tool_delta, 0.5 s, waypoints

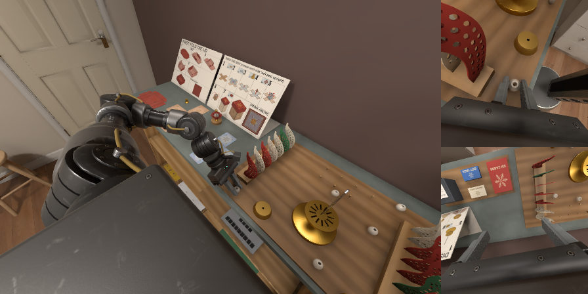R 638 246 -3, 0 100 0, -69 0 72, 110. L 60 565 322, 53 77 -36, -55 0 -83, 24. Base. Camera 594, 0 72 69, 100 0 0

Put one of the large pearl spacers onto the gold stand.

R500499501 L561497453500500499477 B500500500
